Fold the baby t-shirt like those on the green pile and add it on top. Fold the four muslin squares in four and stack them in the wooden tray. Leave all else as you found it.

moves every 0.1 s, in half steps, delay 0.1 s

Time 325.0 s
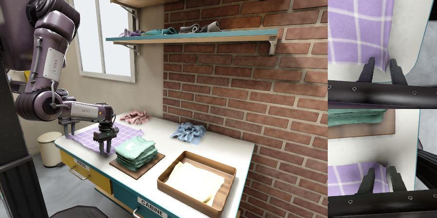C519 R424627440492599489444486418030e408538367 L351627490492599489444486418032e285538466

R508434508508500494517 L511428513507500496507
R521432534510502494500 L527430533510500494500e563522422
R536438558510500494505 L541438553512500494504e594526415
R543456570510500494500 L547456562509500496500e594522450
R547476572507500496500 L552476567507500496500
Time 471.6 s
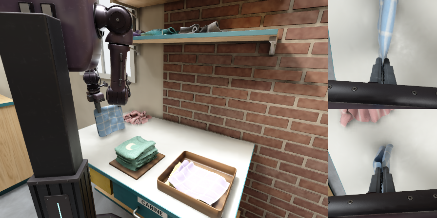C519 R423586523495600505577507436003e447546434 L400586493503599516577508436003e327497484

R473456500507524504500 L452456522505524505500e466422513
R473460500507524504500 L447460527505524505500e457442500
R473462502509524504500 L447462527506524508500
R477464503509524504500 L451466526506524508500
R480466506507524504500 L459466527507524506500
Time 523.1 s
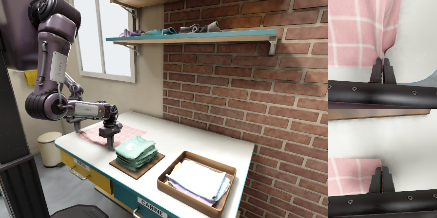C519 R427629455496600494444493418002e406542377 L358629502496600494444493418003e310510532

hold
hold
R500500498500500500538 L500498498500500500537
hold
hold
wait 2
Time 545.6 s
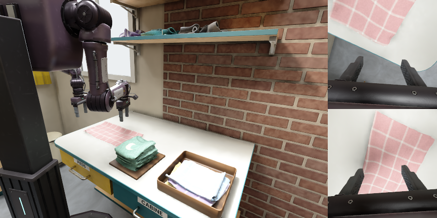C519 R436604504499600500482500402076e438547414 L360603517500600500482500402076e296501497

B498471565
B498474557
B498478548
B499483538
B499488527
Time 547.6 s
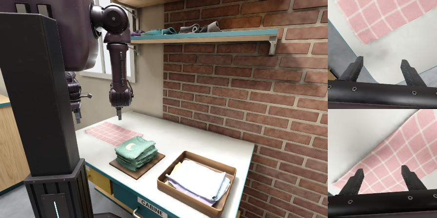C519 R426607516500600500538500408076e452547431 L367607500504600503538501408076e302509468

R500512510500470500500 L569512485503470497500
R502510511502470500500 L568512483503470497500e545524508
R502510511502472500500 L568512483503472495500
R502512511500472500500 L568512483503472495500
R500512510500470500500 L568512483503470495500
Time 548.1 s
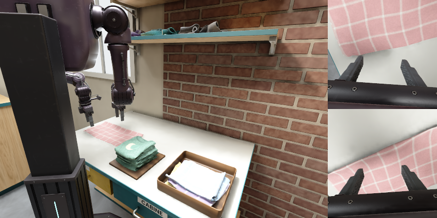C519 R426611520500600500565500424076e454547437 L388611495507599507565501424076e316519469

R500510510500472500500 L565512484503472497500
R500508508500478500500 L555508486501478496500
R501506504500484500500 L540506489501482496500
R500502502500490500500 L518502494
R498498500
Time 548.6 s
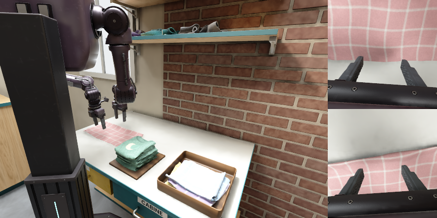C519 R426614523500600499580500439076e455546441 L403614492508599511580500440076e325525468

hold
L499500498
hold
hold
R498498500 L498500500
hold
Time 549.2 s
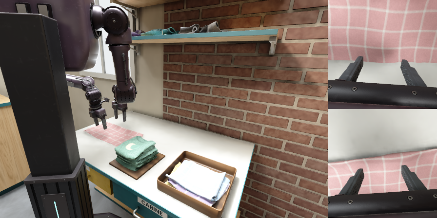C519 R426614523500600500580500440076e455546441 L403614492508599511580500440076e325525468

hold
hold
R499510498 L499510498
R499524498 L499524498502498500500
R500538498 L499536496
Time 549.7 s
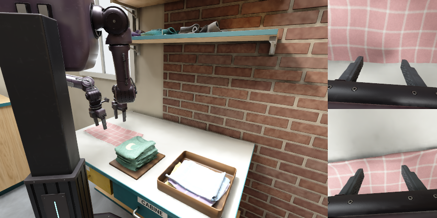C519 R425615523500600500580500440076e455546442 L402615492508599511580500440076e325525468

R499546498502498500500 L501544496
R500548498 L501548496500498498500e515506497
R500546498 L501548496
R499538498 L499538498
R499528498 L499528498
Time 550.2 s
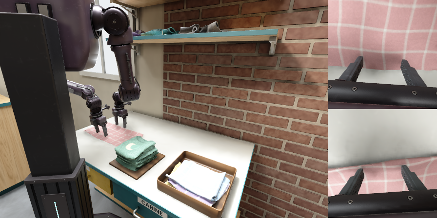C519 R425628523500600500581500441076e459545446 L402627492508599512581500441076e329527466

R499514498 L499514498
hold
hold
hold
hold
R500502498 L500502500
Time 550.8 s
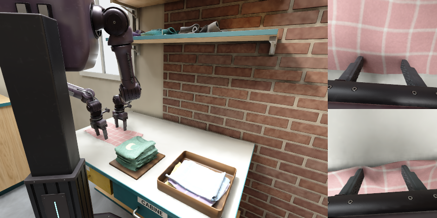C519 R425632523500600500580500441076e460545447 L402631492508599512581500441076e330528465

R500504498 L500504500
R499504498 L500506498
R499504498500500500492 L498506500500500500492
hold
hold
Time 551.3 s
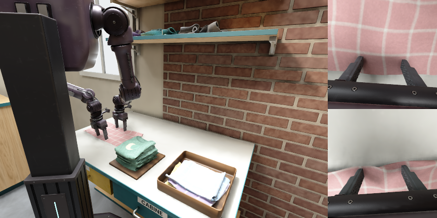C519 R425632523500600500580500441076e460544448 L402632492509599511581500441076e330528465

R500506498
L499506498
hold
R499506498500500500493 L499508498500500500493
hold
R501506496500500500493 L499506498500500500493
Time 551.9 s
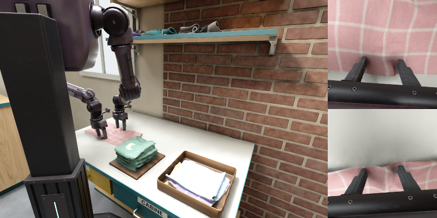C519 R425632523500600500580500441061e459544448 L403632492509599512581500441061e331528465

hold
R501506496500500500493 L499506498500500500492
hold
R501506496500500500492 L499506498500500500493
hold
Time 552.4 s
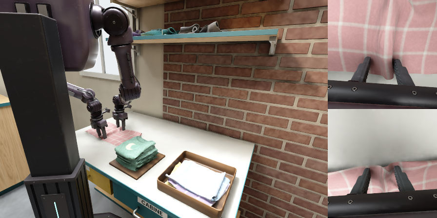C519 R425632523500600500580500441041e460544448 L403632492509599512581500441041e331528465

R501506496500500500493 L497508497500500500493
hold
R501508496500500500493 L497506497500500500493
hold
R501506496500500500492 L499508498500500502492
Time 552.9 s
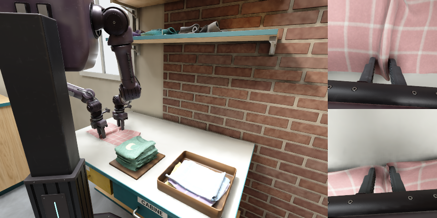C519 R425632523500600501580500441027e460544448 L403632492509599512581500441027e331528465

hold
R501506496500500500493 L497508497500498500493
L497506497
R501506496500500500493 L497506497500500500493
R501508496500500500493 L497508497500500500493
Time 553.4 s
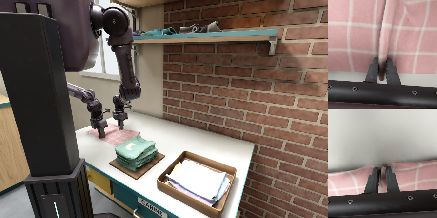C519 R425632523500600501580500441013e460544448 L403632492508599512581500441014e331528465

R501506496 L499508498500500500495
L499508498500500500495
hold
hold
hold
hold
R501508496
hold
R501506496
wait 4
R501508496 L497506495
L497508495
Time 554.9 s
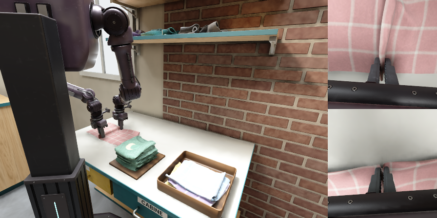C519 R425632523500600501581501441004e460544448 L403632492509599512581500441008e331528465

hold
R501506496
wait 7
R501508496
hold
R501506496
hold
hold
hold
hold
hold
R501508496
hold
R501506496
hold
hold
hold
hold
R501508496
hold
R501506496
hold
hold
hold
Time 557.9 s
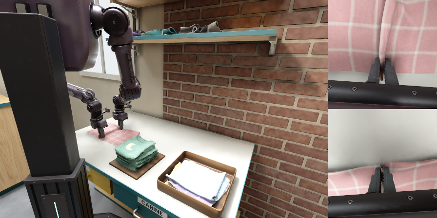C519 R425632523500600501581501441004e460544448 L403632492509599512581500441008e330528465

hold
hold
R501508496
hold
R501506496
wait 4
R501508496498500500497
hold
R501506496500500500500
R501508496500500500504
hold
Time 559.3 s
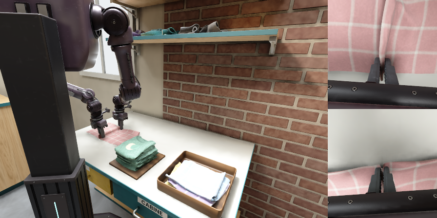C519 R425632523500600500581500441004e460544448 L403632492509599512581500441008e330528465

R501508496500500500504
hold
hold
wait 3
L499500498
L499502498
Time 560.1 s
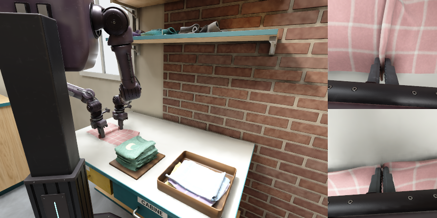C519 R425632523500600501581500441003e460544448 L403632492509599512581500441008e330528465

L499504498
hold
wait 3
R501496496 L497492495
R501484496 L497480495
R500466498 L499466498
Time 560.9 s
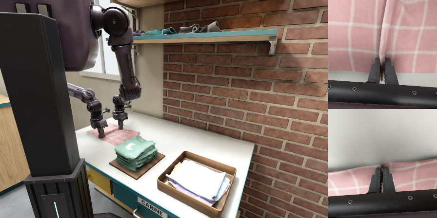C519 R425632523500600500581500441003e460544448 L403631492509599512581500441008e330528465

R499456496 L499458496
R499454496 L497454493500500502500
R499454498498500500500 L497456495
R500462498 L499464498
R500472498 L498474500
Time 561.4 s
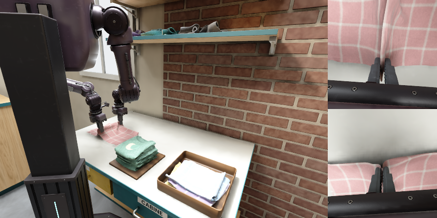C519 R425621523500600500581500441003e458545444 L402620491508599511581500441008e326527466

L499486498
R500496498
hold
hold
hold
Re496500499
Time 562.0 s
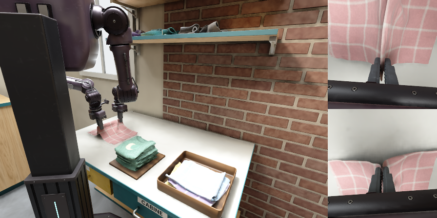C519 R425617523500600499581500441003e457546443 L402617491508599511581500441008e325526466

Re491502494
Re490502491
R499498498
R499488498e491500494 L499490498e500492508
R500470500502500500500e488502489 L499470498500502500500
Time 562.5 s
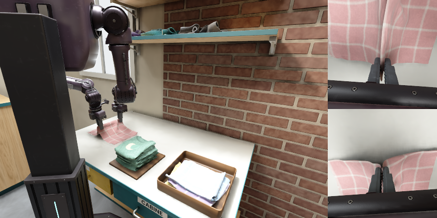C519 R425617523500600499581500441003e455546440 L402617491508599511581500441008e325526466

R500450500e484502488 L499450498501502502500
R499432498502502500500 L496434499
R498422500503502503500 L496426499501502502500
R496424499503502503500 L496426501501504504500e504472528
R496428499501502502500 L498432501503504505500e506452545
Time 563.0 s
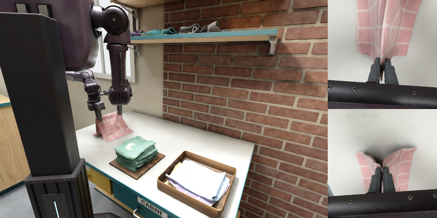C519 R425601523498600502580503440003e450547436 L402601492507599512580502440008e324523469

R498436500501502502500 L496438501e506442546
R494442501503506503500 L491444504503506505500e502440544
R490446500507516504500 L481448510505516505500e492432541
R484450500509522504500 L468452515505522505500e480426534
R476456498507522504500 L456454521505524505500e465420527
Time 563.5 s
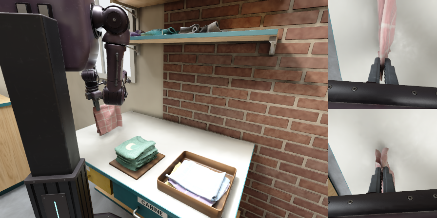C519 R423584523495600507574508433003e444546434 L398584494504599516573508433008e324507480

R471460500507524504500 L449458527505524505500e463416520
R473462502507524504500 L444462530505522505500e460418511
R474464504507524504500 L448464531507522506500e464420506
R476466505507524504500 L456466531507524506500e471426501
R478466505509522504500 L460466530507524506500e466444494
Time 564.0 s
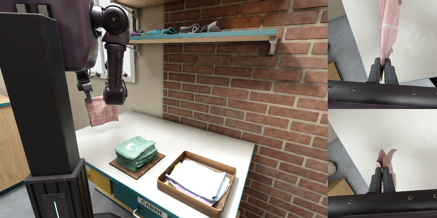C519 R416574524494599515556516419003e445546434 L384574502503598521556516419008e314485485

R480468508509522506500 L462466530509524506500
R480470508509522506500 L464470533509522506500
R478470507509524506500 L465472535507522506500
R478470507507524506500 L467472537507524506500
R480472508507522506500 L470472540509524504500
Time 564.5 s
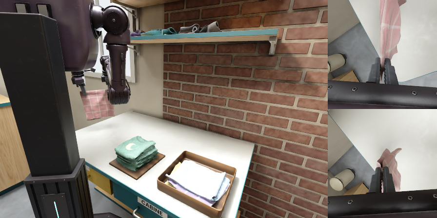C519 R410565527493597524536525410003e448547437 L374565512503596527535524409005e305474482

R482474508509522506500 L472474541509522504500
R481478510509524506500 L472474543509522504500
R483480510507522506500 L476478540509520504500
R486484507505516503500 L480484532507516504500
R491488504503510503500 L489490520503512503500
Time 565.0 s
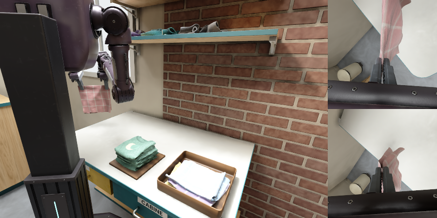C519 R404559530494594532515533407003e452546443 L366559524506594534514533407003e297469477

L496496507
R502498499502502500500
hold
hold
hold
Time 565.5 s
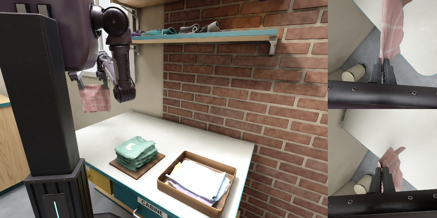C519 R404558530495594534511534407003e454545445 L365558526506594534511534406003e296468476

hold
hold
hold
hold
hold
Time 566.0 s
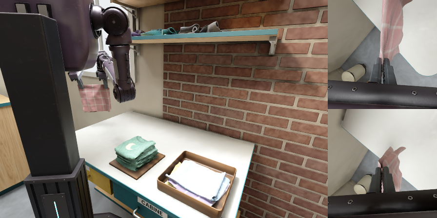C519 R403558531495594534511534407003e454545445 L365558526506594534511534406003e296468476

hold
hold
hold
hold
hold
